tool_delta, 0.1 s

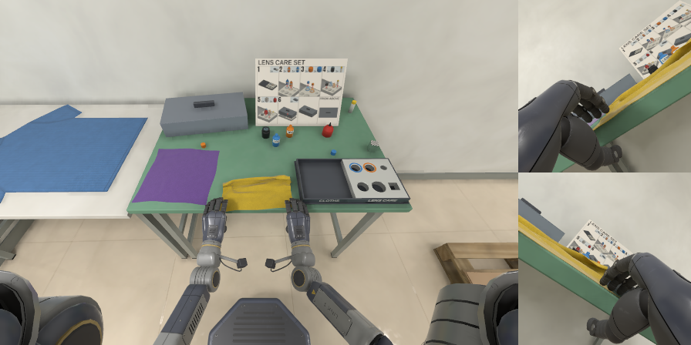R 109 674 352, -4 57 82, -4 -82 57, 51, tips 15 14 124, 21 80 126, 4 80 125, -13 80 122, -28 82 110. L -128 668 351, 4 58 82, -3 82 -57, 49, tips 14 -15 125, 21 -79 125, 4 -79 125, -13 -80 122, -28 -82 109. Base. Head 0 52. Camera 1499, 0 78 62, 100 0 0

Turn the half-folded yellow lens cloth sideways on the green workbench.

R500498500500500500497t500502500i500497500m500497500r500498500l500498500 L500499501500501500499t501499500i500501500m500502500r500502500l500501500 B500500500 E500499
